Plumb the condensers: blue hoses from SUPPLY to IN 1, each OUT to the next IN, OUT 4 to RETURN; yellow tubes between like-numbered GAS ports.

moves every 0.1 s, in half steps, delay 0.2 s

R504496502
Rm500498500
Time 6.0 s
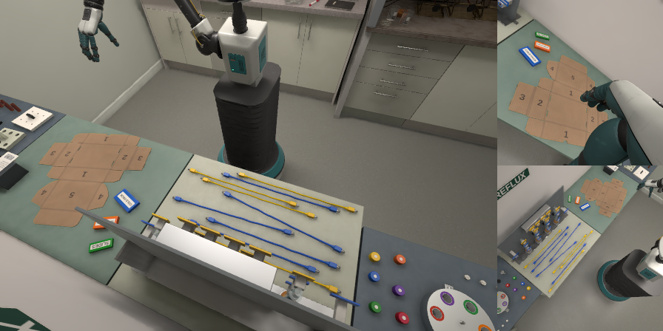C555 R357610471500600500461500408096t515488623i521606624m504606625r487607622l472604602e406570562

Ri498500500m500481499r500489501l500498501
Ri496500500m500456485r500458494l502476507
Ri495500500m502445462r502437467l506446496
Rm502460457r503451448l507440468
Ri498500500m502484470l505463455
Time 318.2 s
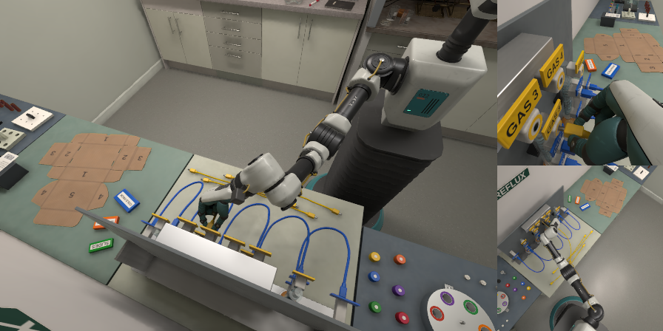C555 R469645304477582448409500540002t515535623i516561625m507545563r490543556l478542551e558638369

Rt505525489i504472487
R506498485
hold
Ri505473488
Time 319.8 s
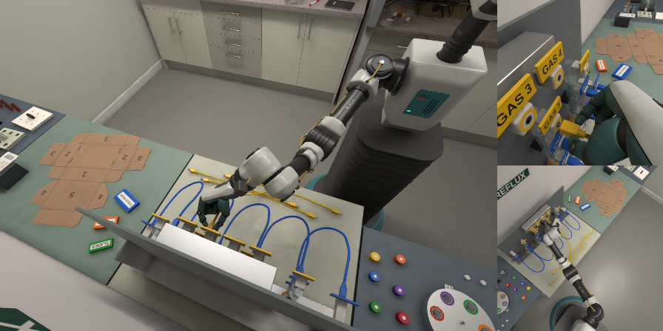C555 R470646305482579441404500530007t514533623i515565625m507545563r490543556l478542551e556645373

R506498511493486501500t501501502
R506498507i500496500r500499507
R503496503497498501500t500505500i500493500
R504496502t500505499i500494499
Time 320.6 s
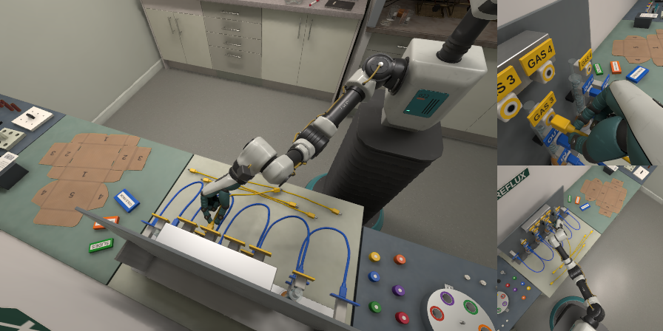C555 R471646309488574434402500518000t515539624i516557625m506544573r490540565l479539558e553654383

R503490488i504479491
R505492485t502517494i503482493m500500497r500500497l501501498
R504496480500498500500t502514495i503484494m500500497r500500497l501501498
R504498476t501512496i502486495m500500497l500500498
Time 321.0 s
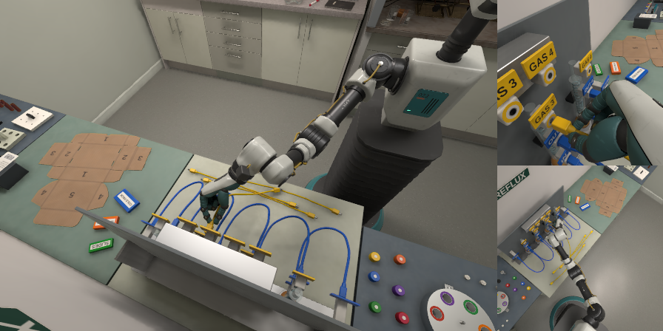C555 R470645308488574434402500519000t515539624i516557625m506544570r490540562l479539556e553652381

R504498471t501510497i502488496m500500497r500501497l500500498
R505498469t501508497i502490496m500500497l500500498
R504502467t501507498i502491497m500500497r500501498l500501498
R504504467m500500497r500501498
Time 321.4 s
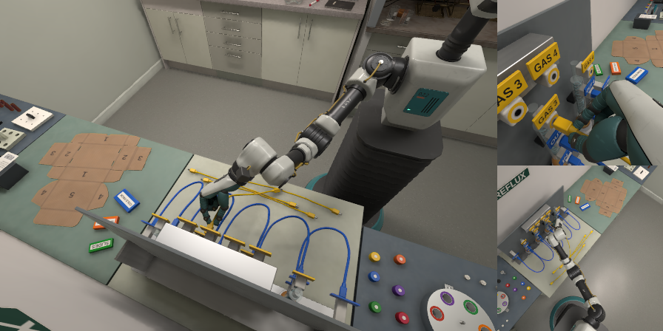C555 R470645307488575435402500519000t515538624i516557626m506544567r490540559l479540553e554650379

Rt501509498i502489497l500501499
Rt501512496i502486495r499501499
R507500470r499502499
Rt501509497i502488496m500501499
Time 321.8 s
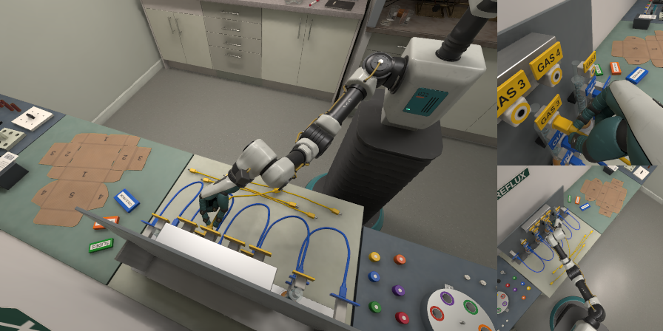C555 R470645306487575435402500519000t515539624i516557626m506544563r490541557l478541551e554649378

R507500475t501508498i502490497m500501500
R507498488497498501500t501502499i501495498m500500502r500499502l500500501
R507494503500500500500t501493500i500504499m500499504r500498506l501498506
R508492508t500487501i499509500m500499506r501497507l501498507
R509484515t500487501i499510500m500499508r500499507
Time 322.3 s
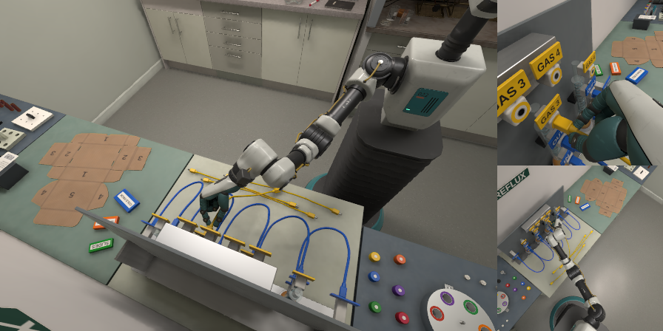C555 R470645306487575435402499519000t515539624i516558626m506545564r490542557l478541552e554650378

R512460523500498500500t500493500i500509500l500500503
R517446531500492500500i500504500m500499504r500500502l500500502
R534466537503476497500i499500500m500500502r500500501
R550500540509458495500i500498500
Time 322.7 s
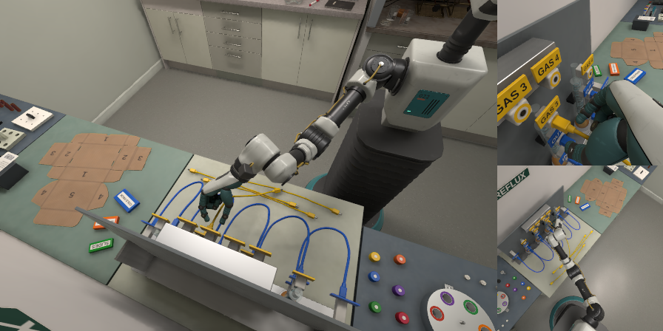C555 R472640309488576436402500518015t515526624i515569625m506544573r490540565l479539559e553651380

R560520542511448496500
R566524544511442496500i500499500
R571526547512438497500
R570526544512440497500
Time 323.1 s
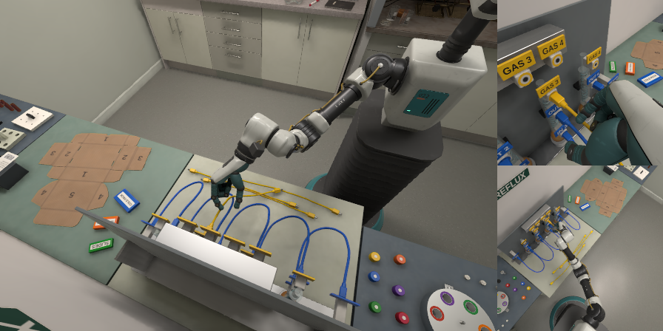C555 R483641318509579440401502488015t515526624i515568625m506543574r490540566l479539560e547656392

R562524538512450497500
R551522529511460496500
R536514518506474496500
R521508512503484497500
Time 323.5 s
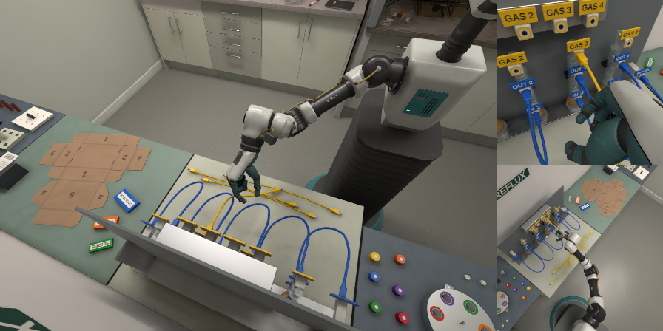C555 R497647327531584455413506452015t515526624i515568625m506543574r490540566l479539560e540658411

R510500507
hold
hold
hold
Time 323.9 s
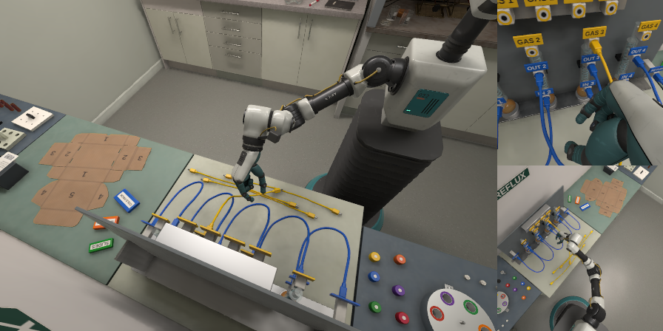C555 R501649329536584460418509443015t515526624i515568625m506543574r490540566l479539560e538657417

B500497500
B500489500
B501478499
B501468498
B501460498
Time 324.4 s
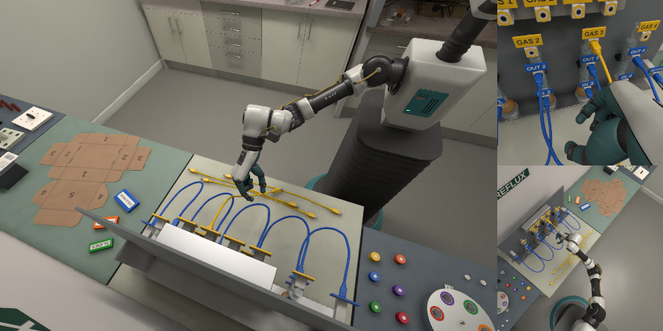C555 R500649330536584460418508443015t515526624i515568625m506543574r490540566l479539560e536657418

B501455498
B501454498
B500456498
B500461499
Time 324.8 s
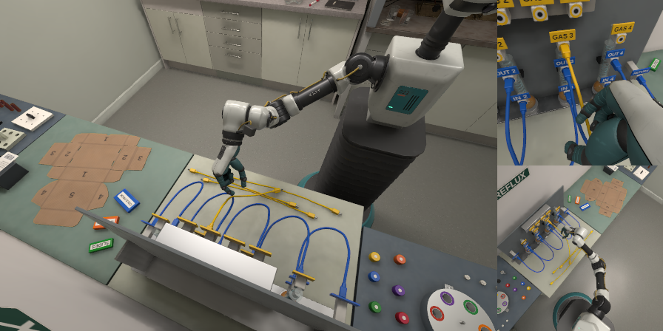C555 R483650336536584460418509444015t515526624i515568625m506543574r490540566l479539560e521656425

B501468499
B501478499
B500489499
hold
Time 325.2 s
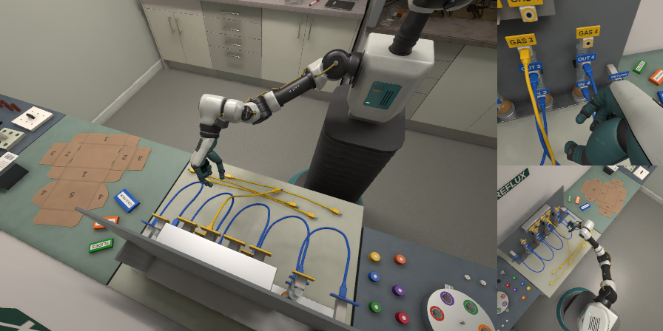C555 R467650344536584460418509444015t515526624i515568625m506543574r490540566l479539560e506657431

hold
R504496502
hold
hold
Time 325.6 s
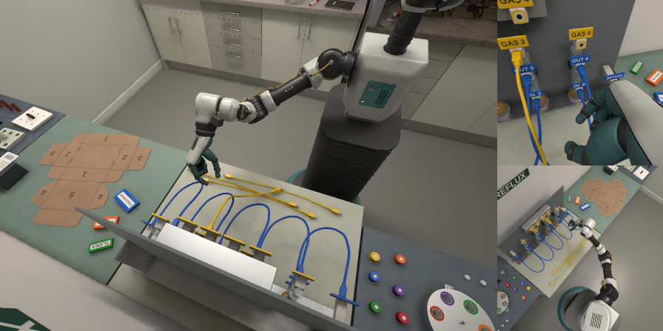C555 R466649344536584460418509444015t515526624i515568625m506543574r490540566l479539560e503657432

hold
hold
hold
R514506502500492500500
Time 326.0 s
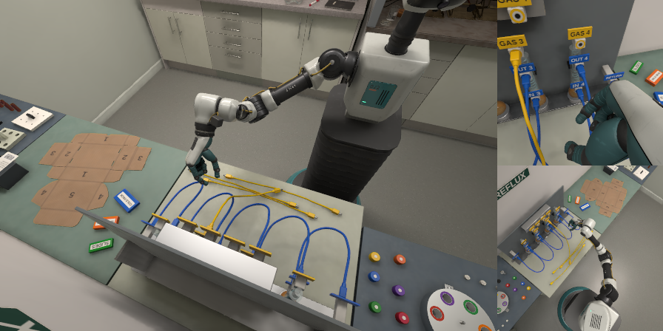C555 R464650345536584460418509444015t515526624i515568625m506543574r490540566l479539560e503657432

R525518507502480501500
R540534513502466501500
R555546520500456500500
R567562527501448498500
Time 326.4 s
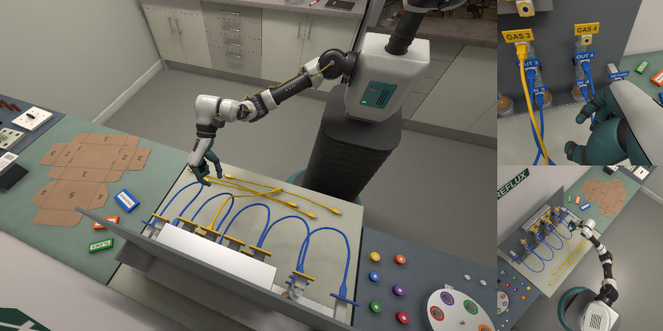C555 R467652345539584463422509439015t515526624i515568625m506543574r490540566l479539560e503657435

R574574535500442496500
R578584537496442494500
R580590537494442493500
R578592537491446496500
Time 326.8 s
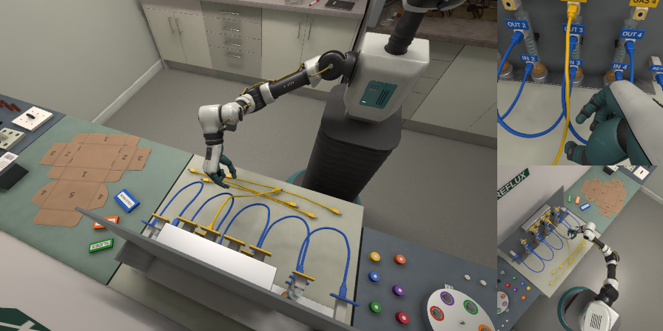C555 R481665351550584480449510415015t515526624i515568625m506543574r490540566l479539560e501656448

R572594534488452497500
R561580529488460497500
R547562523490470498500
R531540514494480499500
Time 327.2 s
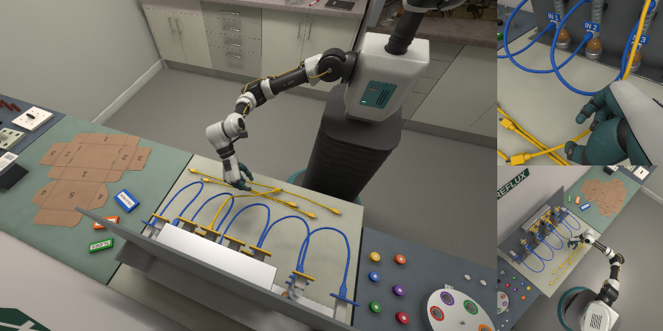C555 R497686359557582497486506401015t515526624i515568625m506543574r490540566l479539560e504658458

R518522508496490500500
R509508504
R504500502500498500500
hold
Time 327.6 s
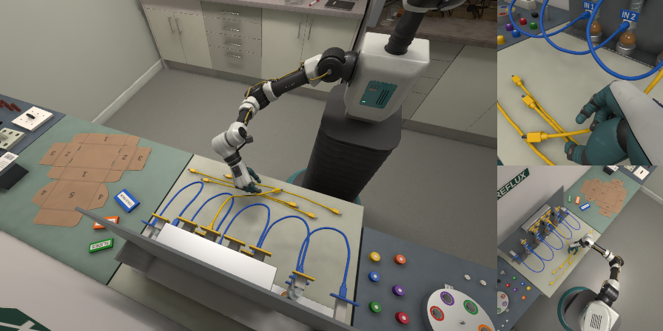C555 R504696363559581501503500400015t515526624i515568625m506543574r490540566l479539560e507663459

R503496499500500500500
R504496500498500499500
R510500502491494500500
R517504505485488500500
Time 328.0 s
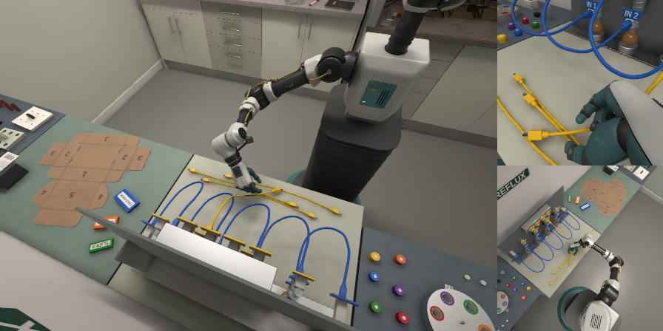C555 R504697363559581502503500400015t515526624i515568625m506543574r490540566l479539560e507663459

R527508508478482499500
R534510508471476500500
R539512511470474500500
R543514510470474500500
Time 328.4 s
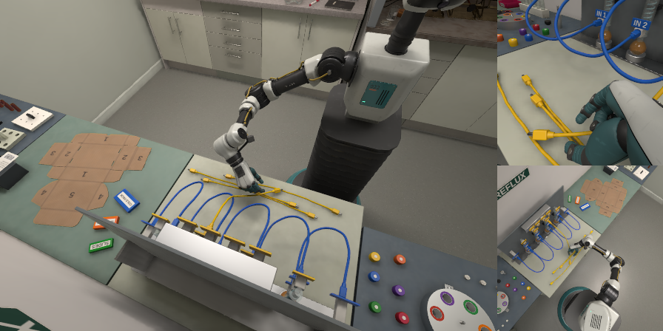C555 R507698364559581498511490401015t515526624i515568625m506543574r490540566l479539560e507663461

R552518512474478499500
R554524511480484500500
R538524504487490499500
R519522495494494499500
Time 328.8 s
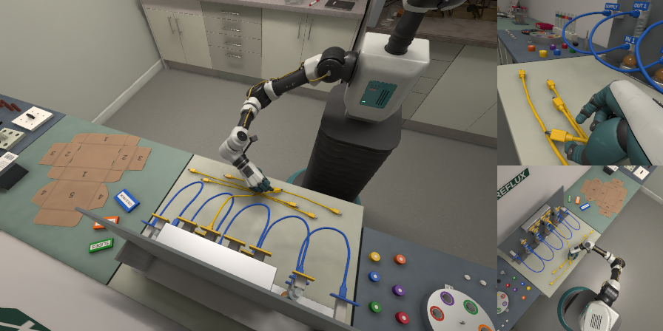C555 R516702366560580492529469409015t515526624i515568625m506543574r490540566l479539560e509665464

R506518492
R501514492i500499500
R501508494t500506499i501493499m500500499r500500499l500500499
R502506496t498503500i500495500m500500501r500500501l501500500
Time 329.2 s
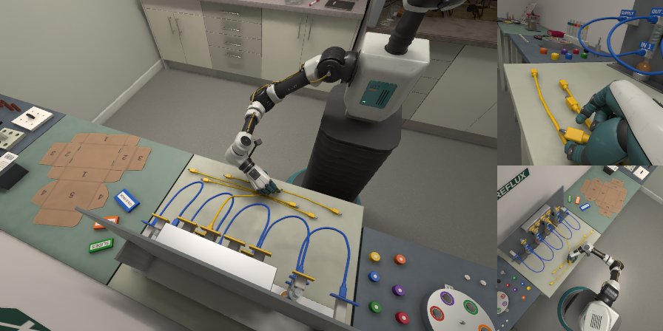C555 R522707365561579490534463413015t515526624i515568625m506543574r490540566l479539560e513670462

R504506500t498502500i500496500m500500501r500500501
Rt498501501i500497501
R506502501i500501500
Rt498501501
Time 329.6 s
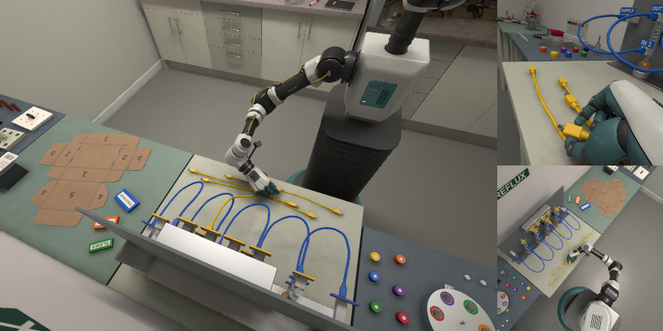C555 R521708365561579490534463413008t518531623i515564625m506543575r490540566l479539560e514672461

Rt498503500
Rt498503500
R503502499t498503500m500500499
Rt498503500
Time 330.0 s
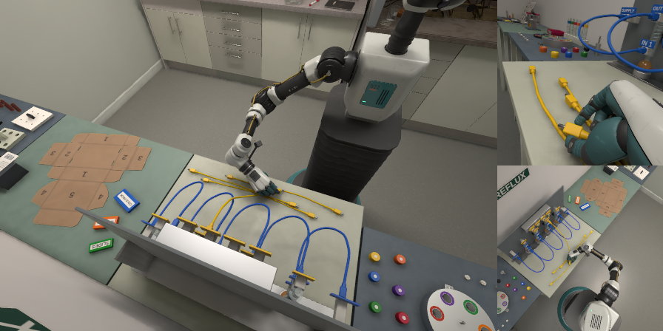C555 R522708365561579490534464413006t518533624i515565625m506544575r490540566l479539560e514672461

Rt498503500
Rt497489500i500503500
Rt496486500
Rt496484500
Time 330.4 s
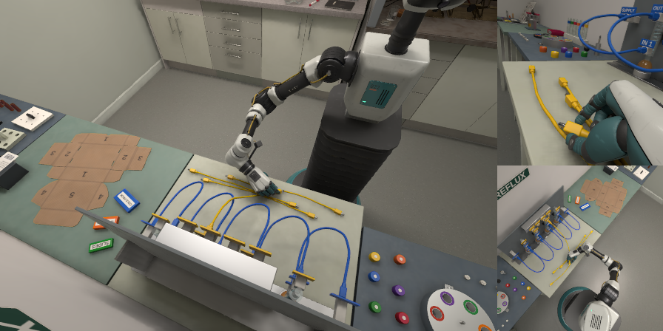C555 R522709365561579490534463413003t518536624i515566626m506544574r490540566l479539560e514672461

Rt496486500
R501498503498502504500t496488501
R502496505496506514500t496491501
R502496505495508517500t498498501i500497500
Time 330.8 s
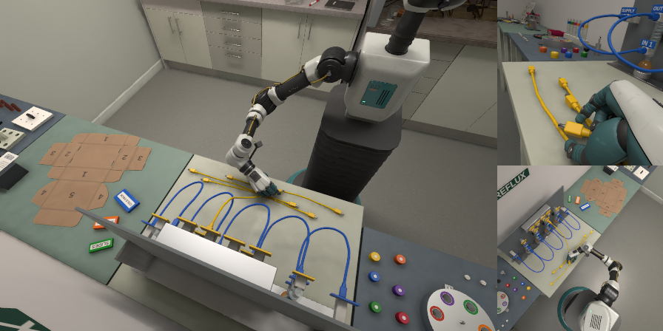C555 R522709364561579490534463413014t516526623i515568626m506544574r490540566l479539560e515672461

R501498503495504511500t500510499i501488497m500500498r500500498l500500499
R500502500t501519496i502481494m500500497r500500497l500500497
R503502499t502528491i504474490m500500497r500500497
R504500500t502524491i504478491m500500497r500500497l500500497
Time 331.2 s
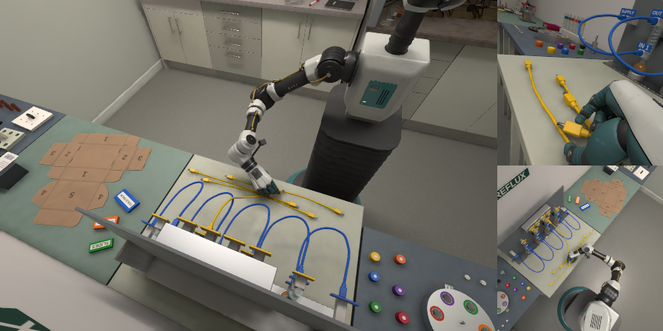C555 R522708365553583485533463413013t515525624i516564625m506544573r490540566l479539559e513669466

Rt502524491i504477490m500500497r500500497
Rt503525490i505476489m500500497r500500497l501501498
Rm500500497r500500497l501501498
Rt502517493i503480491m500500497l500501498
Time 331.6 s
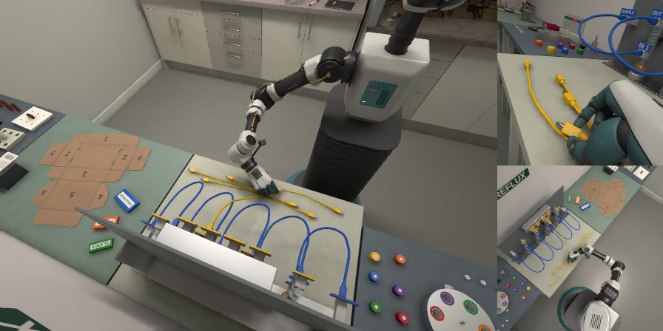C555 R522709365553583485533463413003t515533623i517558624m507544569r490540562l479539556e513669466

R502504501t502518493r500500498
Rt502514495i503484494m500500499r500500499
Rt501502499i501496498m500499503r500500502l501499502
Rt499490502i499508501m500500508r500500506l501498503
